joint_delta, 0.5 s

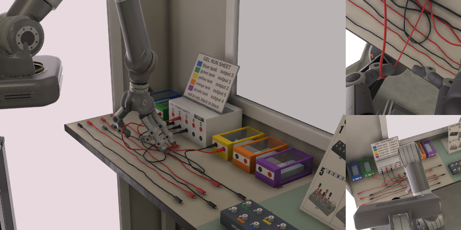R joints -34 42 -21 134 56 26 -16, 384 104 885, -11 8 -99, 82 -56 -13, 37, tips 0 -31 158, 30 125 156, 0 29 161, -30 124 157. Torso joints 888. Base. Camera 293 -1493 1590, 13 92 -36, 99 -14 -1

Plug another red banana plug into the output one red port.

R512551528451549430482554t500473517i500500500m500528517r500500500 B500500500
